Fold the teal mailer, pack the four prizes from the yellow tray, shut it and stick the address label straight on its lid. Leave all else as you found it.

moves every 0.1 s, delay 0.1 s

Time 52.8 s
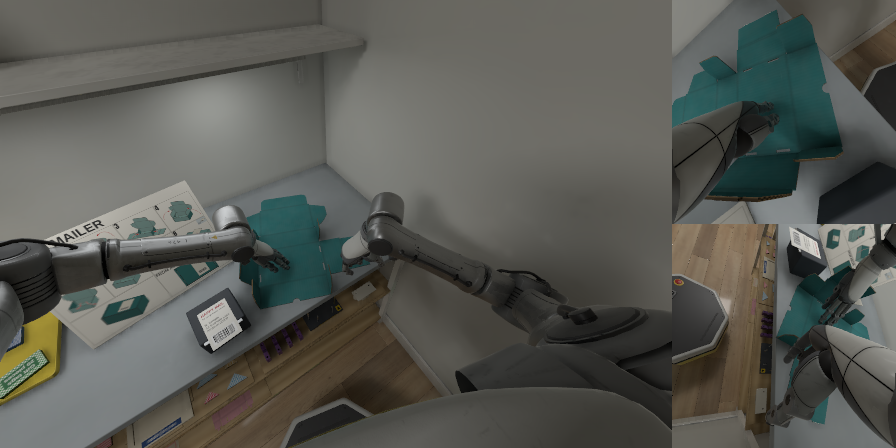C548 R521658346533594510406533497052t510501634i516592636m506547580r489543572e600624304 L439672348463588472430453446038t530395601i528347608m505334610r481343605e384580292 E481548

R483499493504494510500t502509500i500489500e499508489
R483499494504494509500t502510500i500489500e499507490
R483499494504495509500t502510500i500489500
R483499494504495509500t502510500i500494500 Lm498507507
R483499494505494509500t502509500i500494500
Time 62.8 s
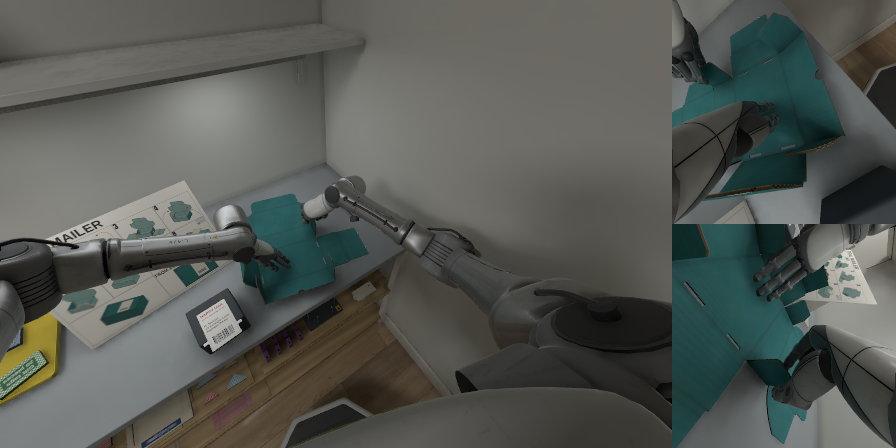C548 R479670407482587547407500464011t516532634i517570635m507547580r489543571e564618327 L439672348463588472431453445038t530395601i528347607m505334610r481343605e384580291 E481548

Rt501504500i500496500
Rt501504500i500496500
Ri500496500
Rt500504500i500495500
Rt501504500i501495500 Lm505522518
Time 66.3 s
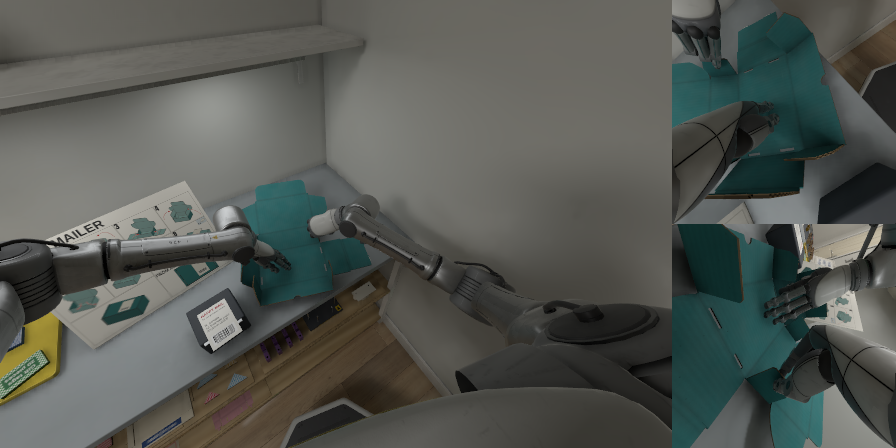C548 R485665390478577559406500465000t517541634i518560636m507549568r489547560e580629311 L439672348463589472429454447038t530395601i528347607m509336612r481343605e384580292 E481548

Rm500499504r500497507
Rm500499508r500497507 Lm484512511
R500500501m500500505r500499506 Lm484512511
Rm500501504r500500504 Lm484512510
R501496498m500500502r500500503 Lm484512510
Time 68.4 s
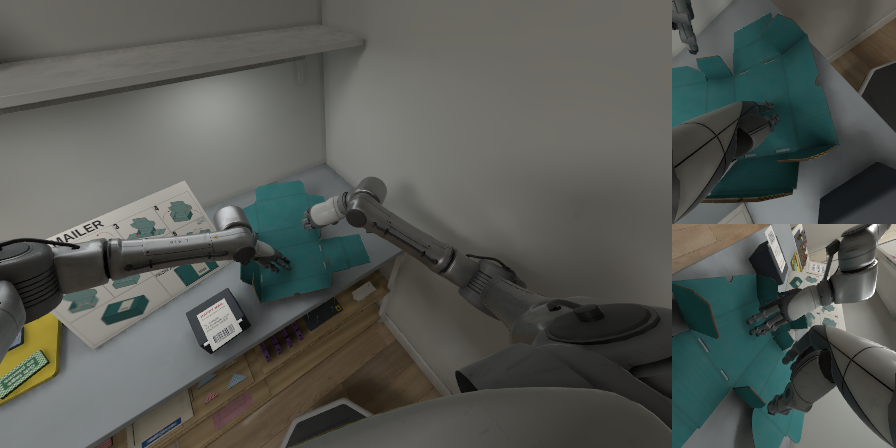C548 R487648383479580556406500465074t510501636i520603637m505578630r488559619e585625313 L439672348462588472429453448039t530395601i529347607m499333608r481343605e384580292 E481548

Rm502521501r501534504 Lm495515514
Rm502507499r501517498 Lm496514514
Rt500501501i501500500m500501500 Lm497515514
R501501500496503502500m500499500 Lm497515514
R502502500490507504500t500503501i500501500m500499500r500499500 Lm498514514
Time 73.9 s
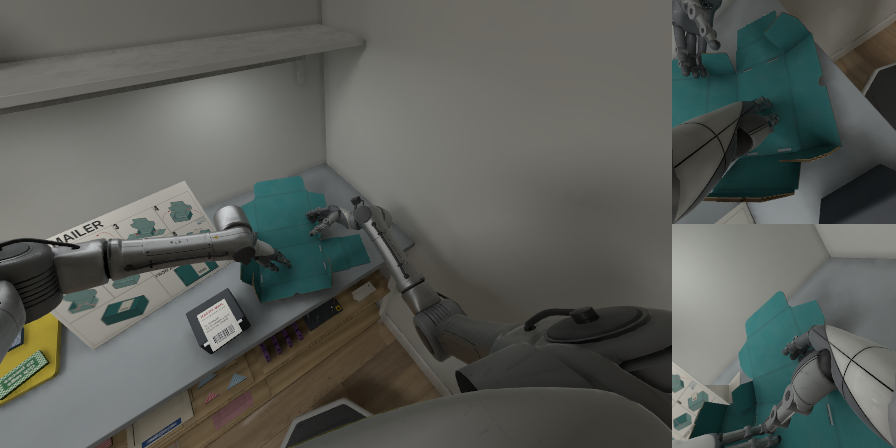C548 R480657391407526475484532593099t509494634i525608636m506609635r490611631e560641295 L439672348463588472430453446039t530395601i529345604m505334610r481343605e384580292 E481548

R506494474504497502500r498496501
R507498474503496502500 Lm500519516
R507502475502496502500r497494501 Lm500518516
R507506475502495502500
R505510479500495501500r496494502
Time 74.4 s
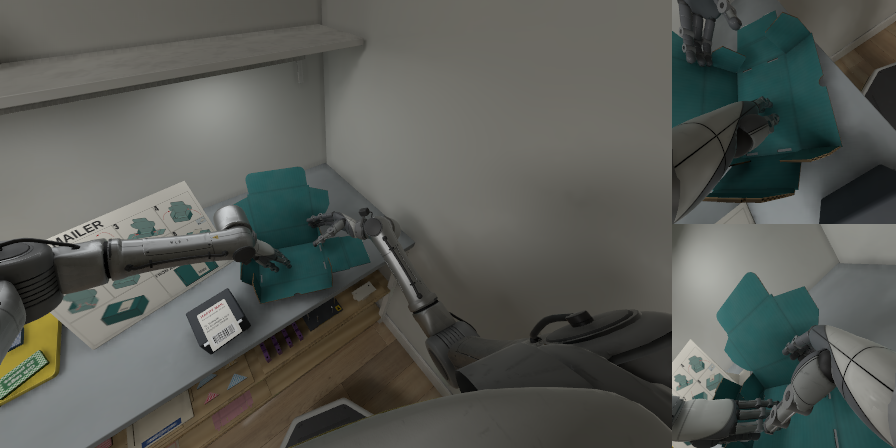C548 R483654377407525472478522595099t509494634i525608636m506609635r491611630e567646283 L439672348463588472430453446039t530395601i529345604m505334610r481343605e384580292 E481548

R503513485497497500500r495494502
R502516490495498499500
R501518493493498499500r494499501 Lm501519517
R500517496r493502500
Rr489503501 Lm502519517
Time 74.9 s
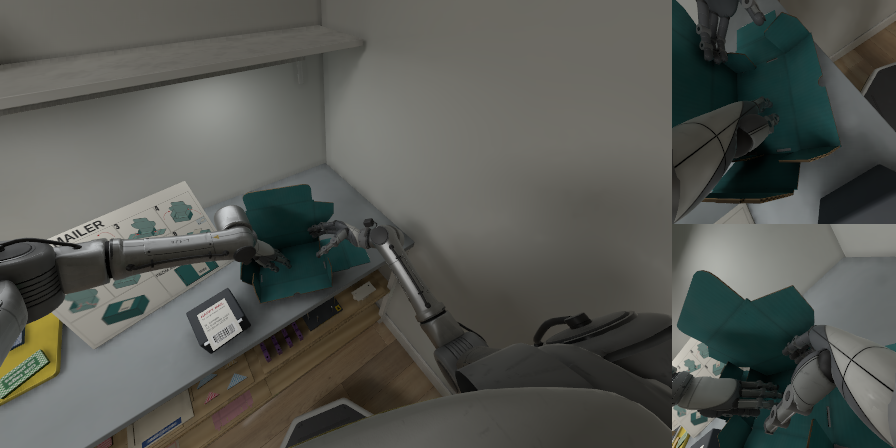C548 R485657372408524469474522594100t509494634i525608636m508610635r497605631e569646282 L439672349462588472431453445039t530395601i529345604m504334609r481343605e385581293 E481548

Rm498499500r488503500
Rr487504500 Lm502520517
Rr486504500
Rr485505500 L499497496m502520518
Rr483505500 L504477497493498506500e508479514
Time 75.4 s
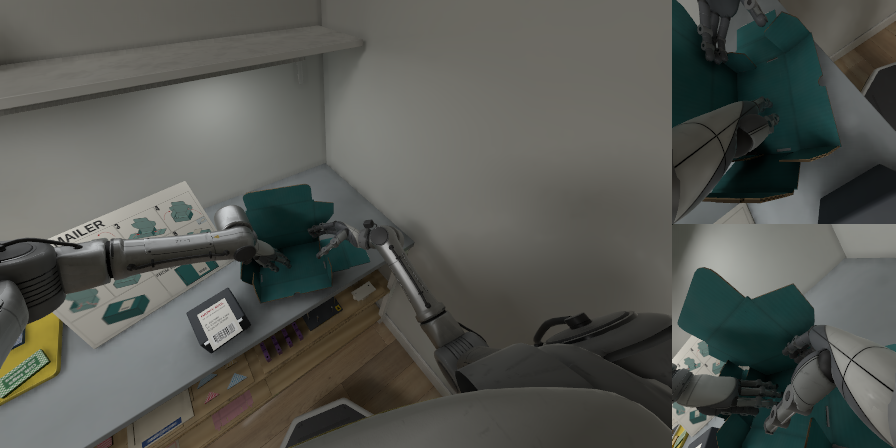C548 R485658372408525469474520594100t509494634i525608636m508611635r497605631e569646282 L439672349462588471431453445039t530395601i529345604m504334610r481343605e385580294 E481548

Rr482506500 L511465492494495503500
Rr481507500 L517462483497492499500m500495495
Rr480507500 L519468471500490494500m499486488
Rr479507499 L520476463502488491500m499486487
Rr477507499 L520489459504490488500m499491492
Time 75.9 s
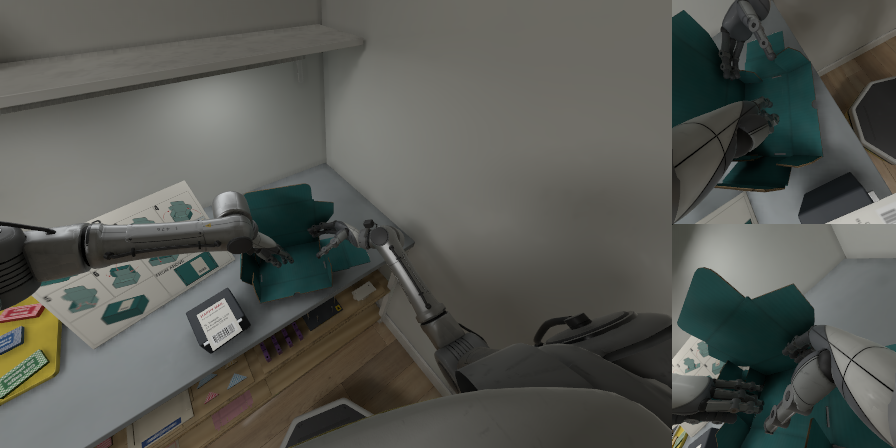C548 R485657372408525469474520594100t509494634i525608636m509611635r497606631e569646281 L447655339470589465436454438035t530395601i529345604m506342618r481343605e377572289 E481548

Rr476507499 L520503458506493487500m499495495
Rr476507499 L520514459508496486500m500497497
R500514498r476508499 L521522459510498485500m500498498
Rr476508498 L521527460512500485500
L521528461512500486500
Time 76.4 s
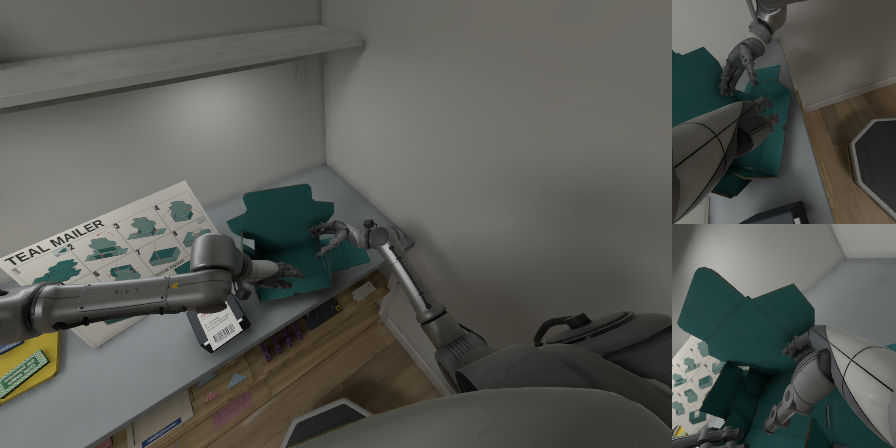C548 R485657372408526469474520594101t509494634i525608636m509612635r497607631e569646281 L459660318496597478434481427039t530395601i529345604m505335610r481343605e367591268 E481548

Rr475508498 L521531468511500487500
L522535477509500489500
L520538488507500492500
L518538498505500494500
Rr475508498 L513529507503500496500
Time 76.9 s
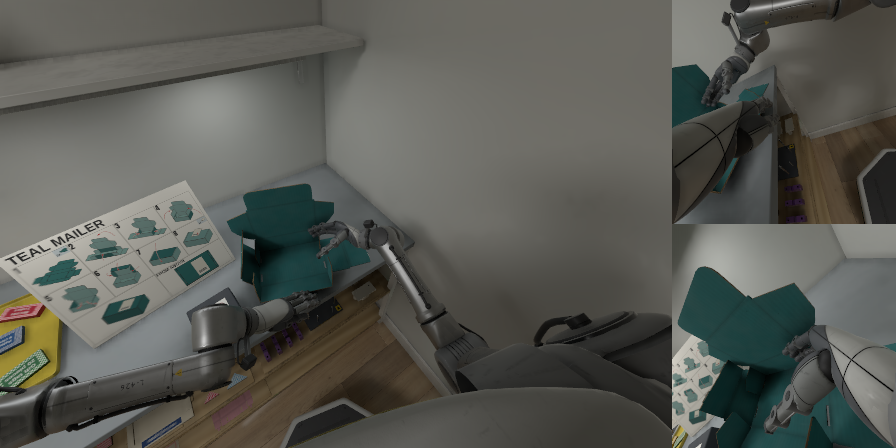C548 R485657372408526469474520594101t509494634i525608636m509612635r497608631e569646281 L471678307515599494433506426039t530395601i529345604m505334610r481343605e373615248 E481548

L507518512502500498500
L502507515
L500500516
Rr475509498 L499494516499500501500e499490518
L498490515e497486520
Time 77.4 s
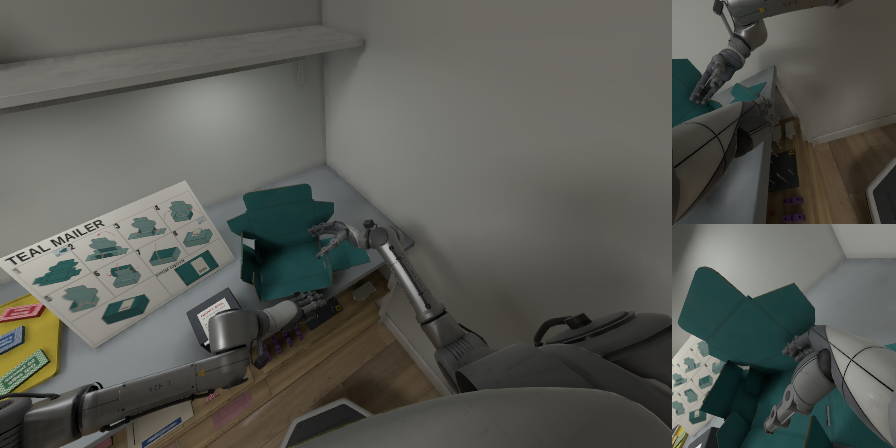C548 R485657372408526469474520594101t509494634i525608636m509612635r497608631e569646281 L474684313517598496433509426039t530395601i529345604m505334610r483344606e376616252 E481548

L497487514498500502500r497499499e497485518
L496487514498500502500r496499498e497486517
L496489516498499502500r495498498
L495493518r494497497
L495496519498499501500r493498497
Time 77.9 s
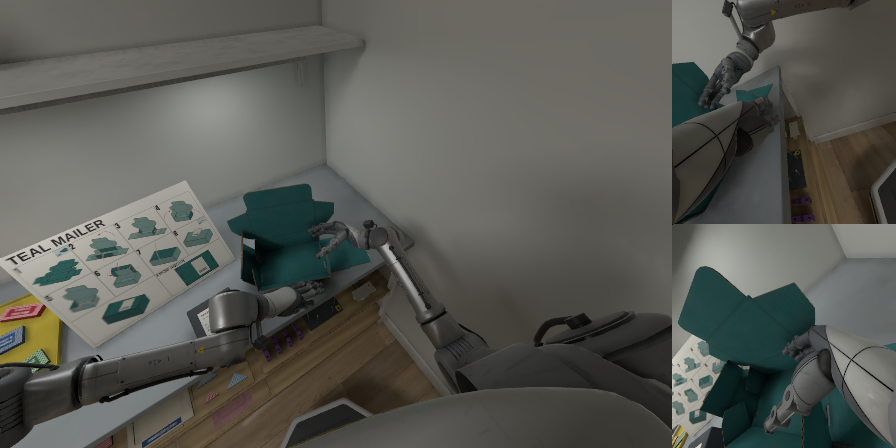C548 R485657372408526469474520594101t509494634i525608636m509613634r497609631e569646282 L472678319514599495433506426039t530395601i529345604m505334610r485345607e375611259 E481548

L495498518r493498497
L496498517r493497496
L496500516r492496494
L497501512
L498501507r492496494
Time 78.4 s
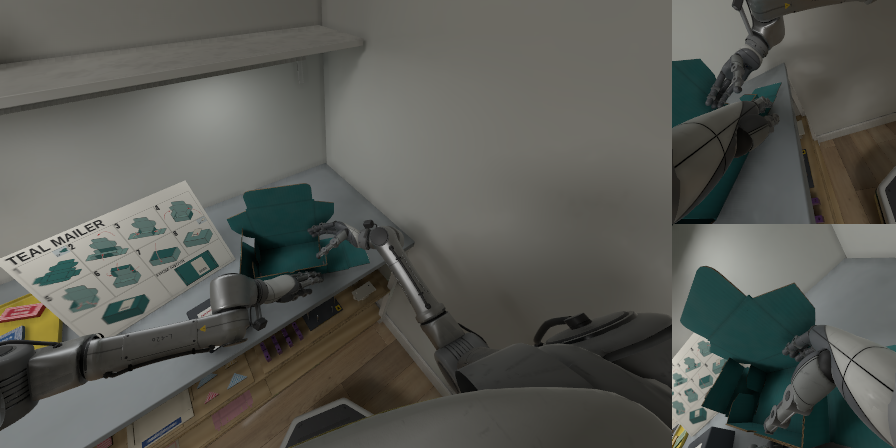C548 R485657372408526469474520594101t509494634i525608636m509613634r497609631e569646281 L470676327514599494432505426039t530395601i529345604m505334610r483346608e375606266 E481548

Lr492496493
Lr492496492
Lr492496492
Lr492496491
Lr492495490
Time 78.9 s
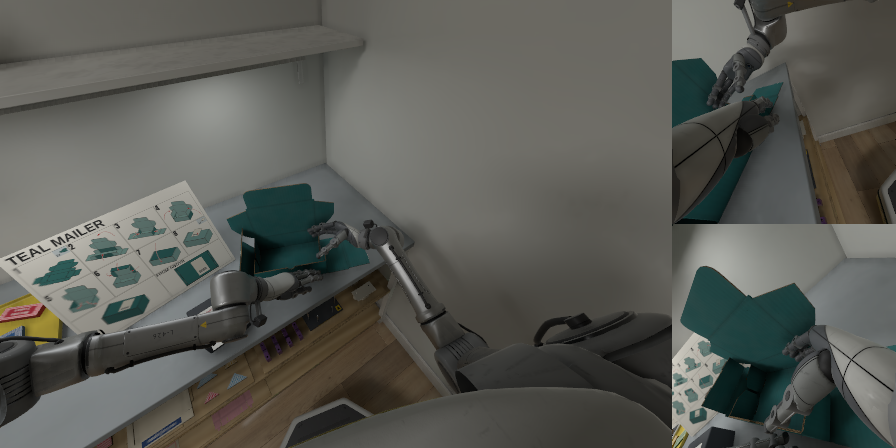C548 R485657372408525469474520594101t509494634i525608636m509613634r497609631e569646281 L470676328514599494432505427039t530395601i529345604m505334610r482345608e375606266 E481548

Lr492495490
Lr493493489
Lr493495493
R501515498495499500500
R501518495503499500500r475507498
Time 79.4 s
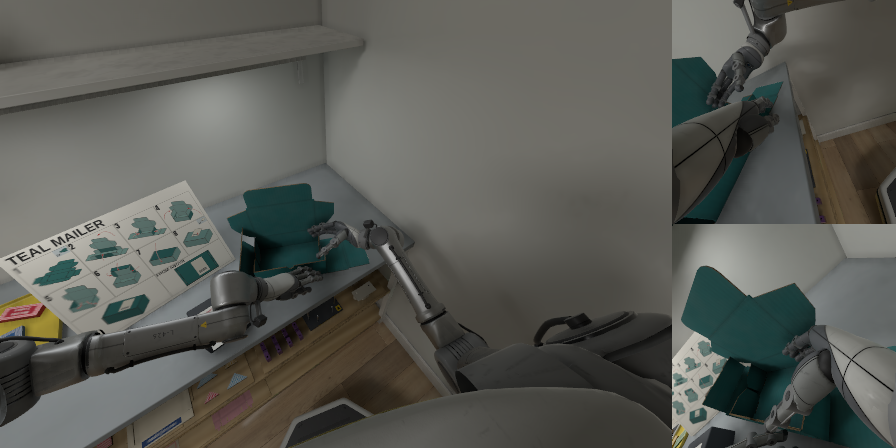C548 R485657372408526469474520594101t509494634i525608636m509613634r497609631e569646281 L470677328514599493432504426039t530395601i529345604m505334610r480344603e376606266 E481548

R501520493509499500500 Lr494496495
R501521492511499501500
R501521493512499501500
R502520495512500501500r477500500 Lr496496496
R502518498509500501500r478497501 L494497496500500500500
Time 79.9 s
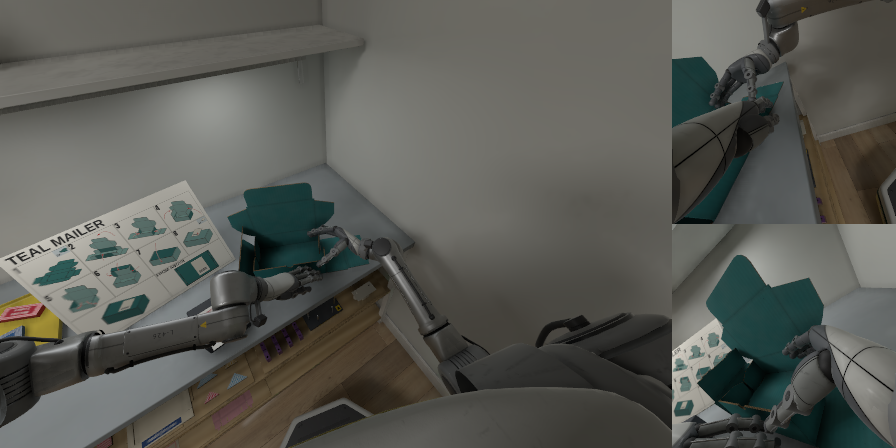C548 R485662369408534478473489596100t509494634i525608636m508610635r494618628e570648275 L470677328514599493433504426039t530395601i529345604m505334610r478344603e376606266 E481548

R501514503t500502500i500499500r489491503 L483493484501502499500r498497497
R500511505496500500500t500507502i500496501m499498501r495486504 L472489475502503499500r499498499
Rt500509502i500496501m500498500r496486503 L467485476502503500500r504502503
Rt500507502 L466481481502504501500r505504506
Rt500505501m499500500r494489503 L465478487502505503500
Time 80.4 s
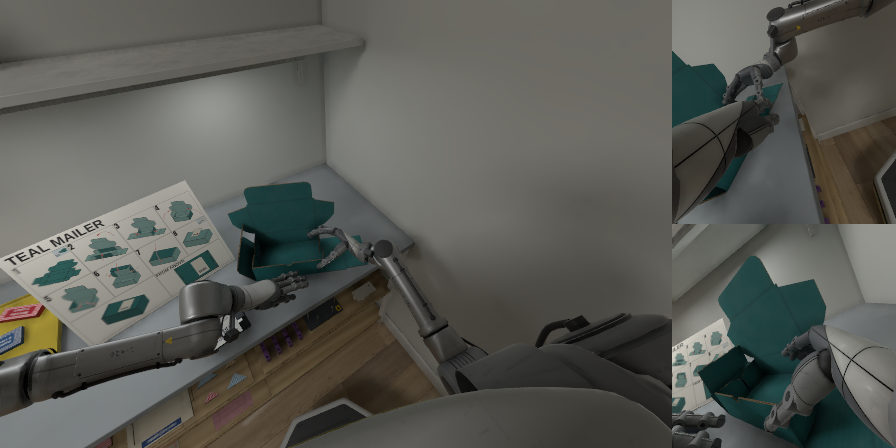C548 R485664370408535482473479594095t509494634i525605636m508606636r495613629e570648274 L458671319514599496430507429039t530395601i529345604m505334610r478341602e366600257 E481548

Rt500504501 L464476491502505504500
Rt500504501i500501500 L463475493502505505500r501501501e478450493
L463475493502505505500e480449491
Rt500504501 L463474494502505505500
Rt500506501i500499500 L470478495501504504500
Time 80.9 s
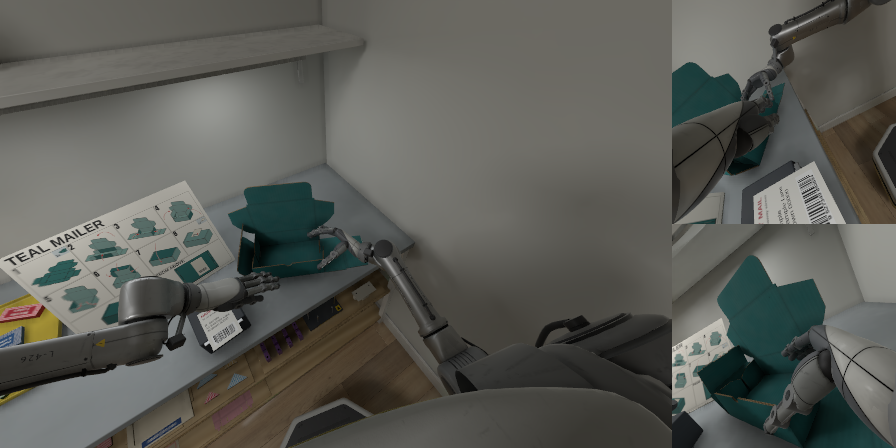C548 R485664370408535481473480594097t509492634i525605636m509606636r496612629e570648274 L438658315506600501423505436039t530395601i529345604m505334610r481344605e353577249 E481548

Rt500508502 L485488497
Rt500507501 L496497499499501501500
Rt500505501
Rt500504501i500501500
Rt500503501 Lt500502502i500501502
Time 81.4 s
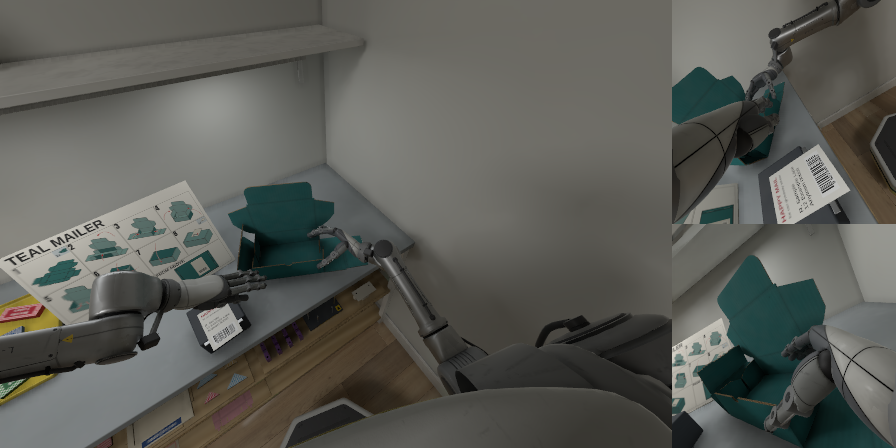C548 R485664370408535482473480594095t509494634i525604636m509606636r496612629e569648274 L432654313503600502421504439039t530395601i529345604m505334610r481344605e350566246 E481548

Rt500504501 Lt495519518i500509511m500506506r500507507
Rt500505501 Lt488555534i499519519m501522517r502544524
Rt500505501 L501500501t482590532i497535526m502536521r506594509
Rt500504501 Lt484590516i498528518m502539517r508600463
Rt500504501 Lm501528509r506563442
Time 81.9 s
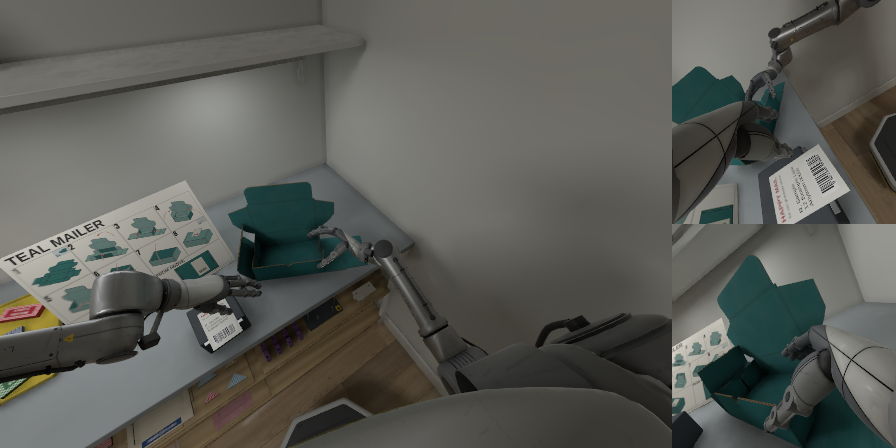C548 R485664370408535482473480594096t509494634i525605636m509606636r496612629e570648274 L432654314503600501421503439078t516463637i527372628m506364630r485418626e350566247 E481548

Rt500504501 Lt495531495i499510504m500517503
Rt500504501 Lt498513497m500508501
Rt500504501 Lt499507498
Rt500504501 L499499503501500500500t500498500i500508501m500504500
L495498510502500498500t501493500i500510501m500507500
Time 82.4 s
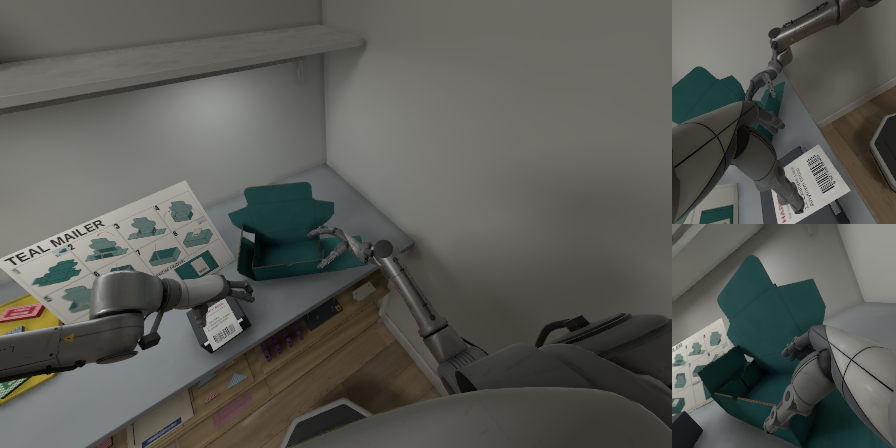C548 R485664370408535482473480594097t509493634i525605636m509606636r496612629e570648274 L432654314503600502421504439104t509509633i525387635m507387635r490456571e350566247 E481548

Rt500505501 L492497516502500497500t502490500i500511500m500510500
Rt500505501 L490497519503500497500t502490500i500510500m500510500
Rt500505501 L491497518503500496500t502490500i500510500m500511500
Rt500504501 L491496518503501496500t502489500i500510500m500511500
Rt500503501 L491497518503501497500t502489500i500511500m500511500
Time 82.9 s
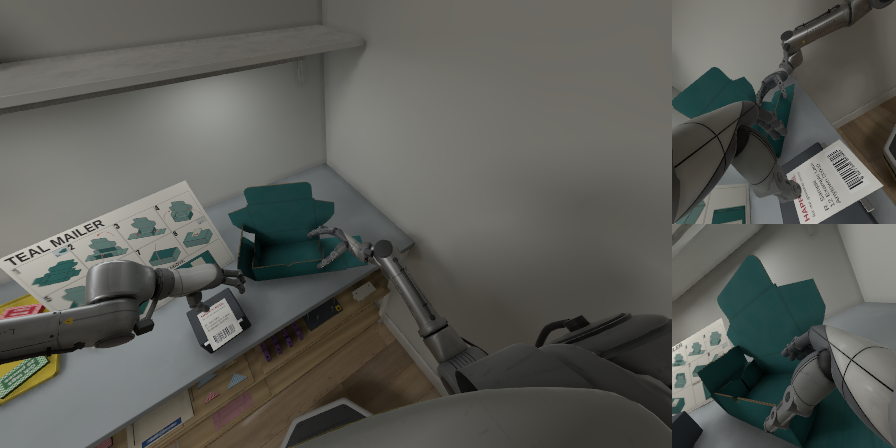C548 R485664370408535482473480594096t509494634i525605636m509606636r496612629e570648274 L427652323510599507421512440071t512492634i525407635m507404635r490456571e351561250 E481548

Rt500502500i500501499 L491497518503500497500t502489500i500511500m500511500
Rm498502500 L491497517503500496500t502489500i500511500m500511500
Rt500505501i500500499m498501500 L491497518503500496500t502490500i500511500m500511500
Rt500503501 L491497518503500497500t501491500i500505500m500510500
Rt500502501i500501501m498501500 L491497518503501497500t500498500i500504500m500505500
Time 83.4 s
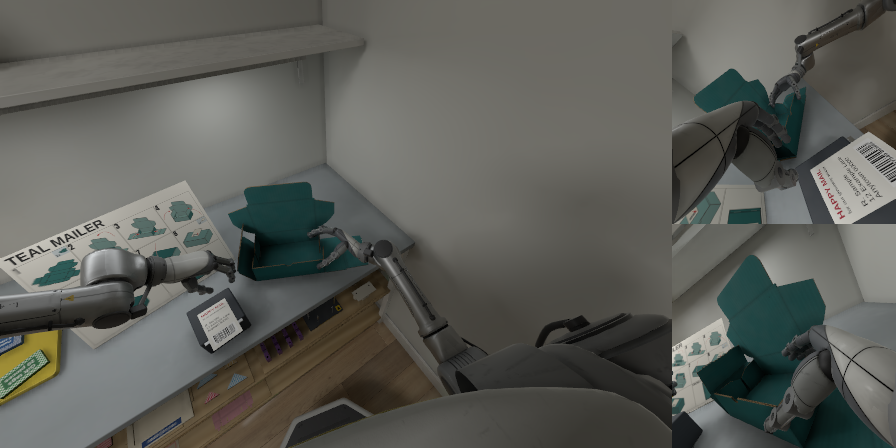C548 R485664370408535482474480594097t509493634i525605635m509606636r496612629e570648274 L422650333517598513422521441038t514476634i525423635m507422635r490456571e353554257 E481548

Ri500501500 L491497518503501497500t500498500m500504500
Rt500502501i500501500m498502500 L491498519503500497500t499500500i500501500m500501500
Rt500506501i500498500m498501500 L491501518502500496500t501490498i500505499m500505498r500500498
Rt500511502i500496501m498499500 L492505517503500496500t500499500i500501500m500501500r499500500
Rt500510502i500497500m498500499 L493508518503500496500t500497500i500502500m500502500
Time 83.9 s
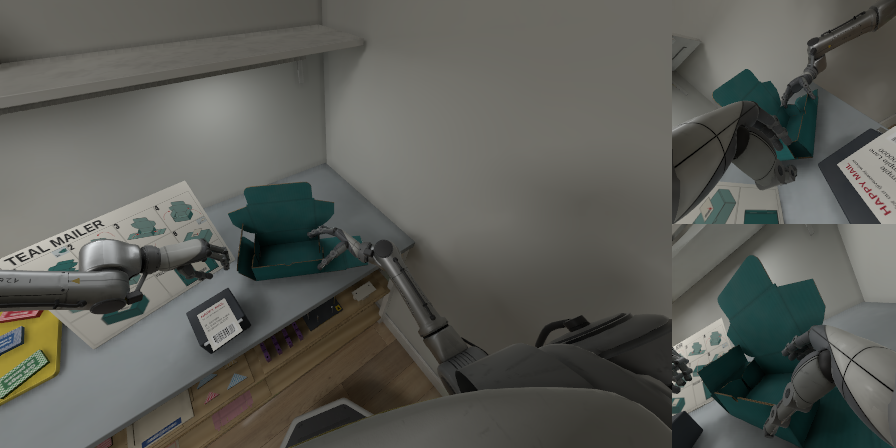C548 R485664369408535481473480594098t509492633i525605636m509606636r496612629e570648274 L417650343524595518423530443027t515470633i525427635m507427634r489456570e359546268 E481548

Rt500509502i500499500 L493511518503501496500t499503501i500498500m500498501r500500501
Rt500508502m498500500 L493511519504501495500i500499500
Rt500508502 L494512519504500495500
Rt500508501 L493512518504500496500e506522508
Rt500508501i500498500m498499500 L493511518504500496500e505526506
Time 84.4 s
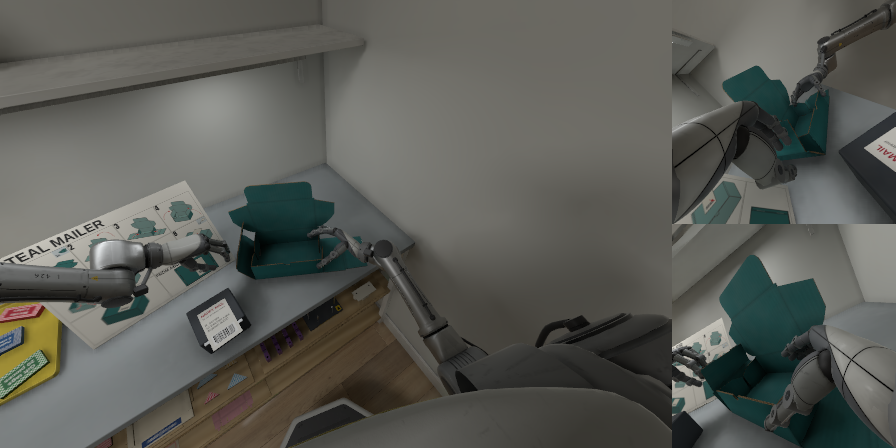C548 R485664369408535482473480594093t510496634i525604636m509606635r496612629e570648274 L414656352532592523425539446031t515473634i525426635m507425635r489456571e363552275 E481548

Rt500505501i500499500m498500500 L493512518504500495500e508525508
Rt500503501i500501500 L494513518504500495500
Rt500501500m498501500 L495510515503500496500
Rt500501500i500502500 L498505508
Rt500501500
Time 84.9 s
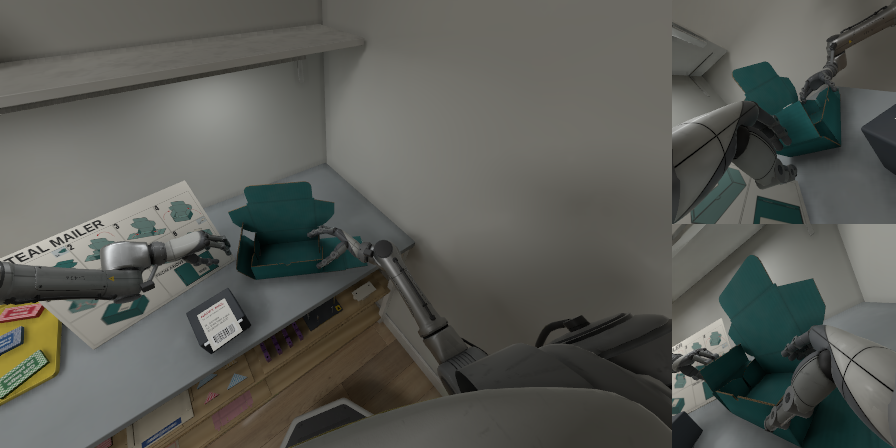C548 R485664369408535482473480594094t509495634i525605636m509606635r496612629e570648273 L411661360540588527429548449031t515473634i525426635m507425635r489456571e368564279 E481548

Ri500501499m498501500
Rt500501500
Ri500501500
R501509500m498502500
R501510499i500501500
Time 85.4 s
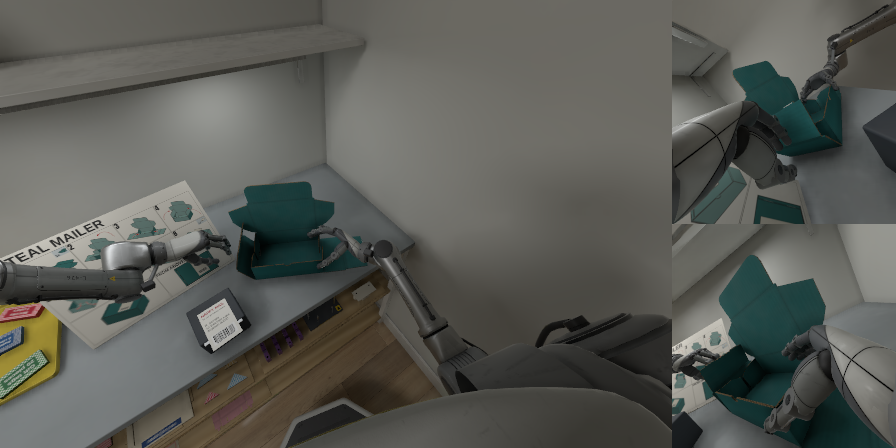C548 R485664369408535482473480594097t509493633i525606636m509606636r496612629e570648274 L411661361539588528429548449031t515473634i525426635m507425635r489456571e367564279 E481548

R501511499t500502501 L506499502501501500500
R501512500 L516499506502505498500e506511504
R501512500494499500500 L525499510502507497500e511515510
L528499511502508497500
L527499510502507498500
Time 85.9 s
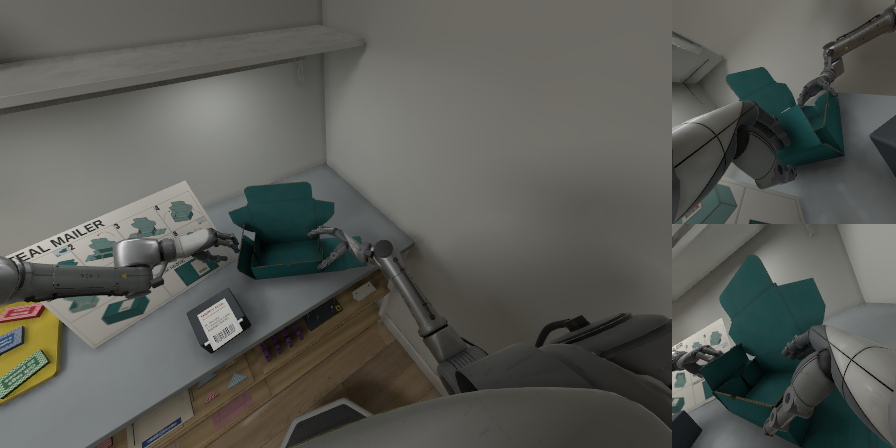C548 R485665370408535482473479594099t509492633i525607635m509607636r497612628e570648274 L418661364544586527427551456031t515473634i525426635m507425635r489456571e370568282 E481548

L525501508501506498500
L524502506500506499500i501498501
L522503505500506500500
L521504505500506501500
L520504505499506502500
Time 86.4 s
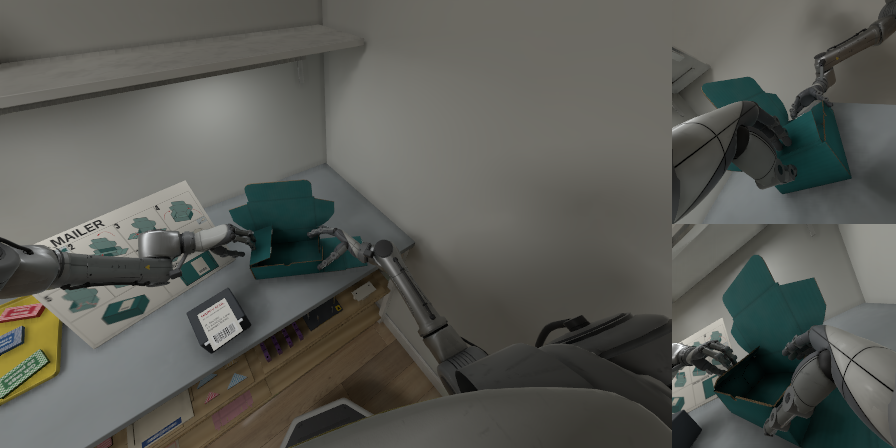C548 R485665370408535482473478594099t509491633i525607635m509607636r497613628e570648274 L432661367549584522423554467031t515473634i526426635m507425635r489456571e379572290 E481548

L517506504498506505500i500497500
L511509504497508510500e515500512
L506512504495509513500i500501500e517502513
L504514504495509515500e519501514
L504514504496509515500t500496499e520500514
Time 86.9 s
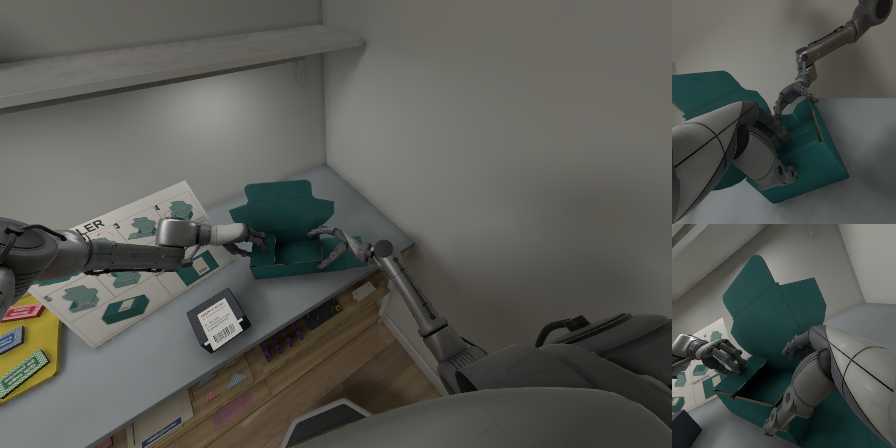C548 R485665370408535482473478594100t509491633i525607635m509607636r497613628e570648275 L436665368538592512412540475034t514475634i526424636m507425635r489456571e385572295 E481548

L504514504496509515500t501492498i499503499m500503499r500500498e522502514
L503511503497507512500t501492499m500504499r500500497e518502511
L502506502t500492499r500500497e510501506
L501503501499501502500t500492499r500500497e505501502
Lt500491499i500502500r500500497e503502500
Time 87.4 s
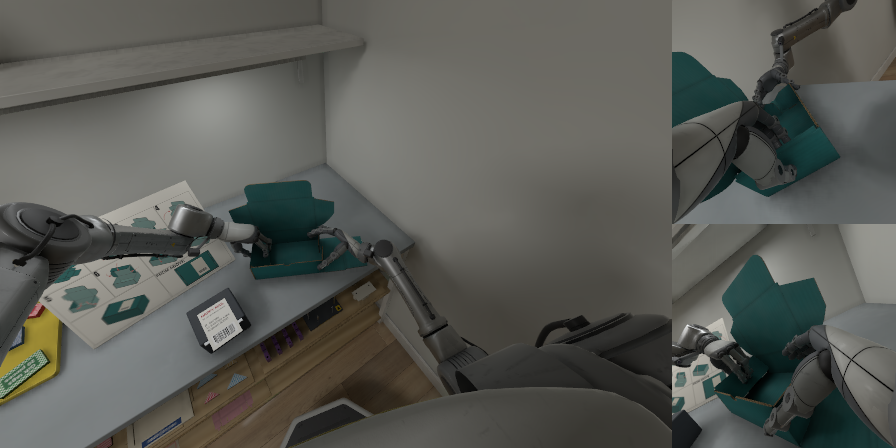C548 R485665370408535482473478594100t509491633i525607635m509607635r497613628e569648274 L436670369521598504404521484029t515473634i525427635m507427634r489456568e393572301 E481548

Lt500492499r500500497
Lt500494499i500501500r500500497
Lt499496499i500499500m500500501r500499497
L502501500500500501500t500493498i500501499m500501500
L501501501500500504500t500486497i499505499m500504499r500498499
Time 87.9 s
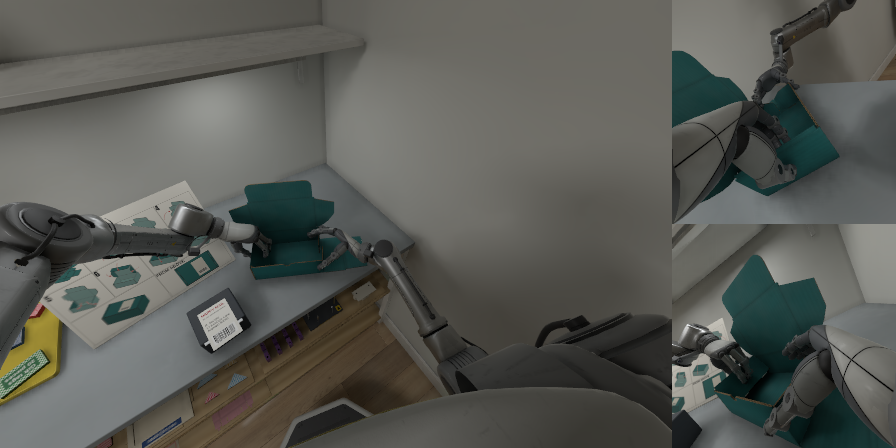C548 R485665370408535482473478594100t509491633i525607635m509607635r497613628e569648274 L436670369519598504403520484029t515472634i525427635m507427635r489456563e393571301 E481548

L500501501499500506500t500485496m500506498r500499500e502497503
L500501501498500507500t500484496i499507499m500507498r500500501
L500500501499500507500t500483496i500507499m500507498
L501500501499500506500t500484495i500507498m499507498e503495502
L500500501499499506500t500483495i500507498m499507498
